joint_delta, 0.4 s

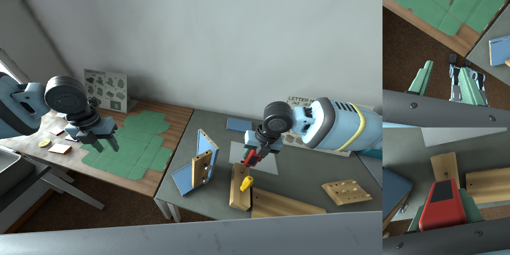R joints 102 58 -97 120 84 -83 79, 394 -263 979, 1 0 -100, -29 -96 0, 42. L joints 118 58 -103 117 97 -87 59, 407 272 1059, 0 1 -100, 0 -100 -1, 44. Torso joints 495. Base. Head -3 45. Camera 126 -4 1422, 71 -4 -70, -5 -100 0

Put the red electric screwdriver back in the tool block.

R470496489491469524505490 B500500500
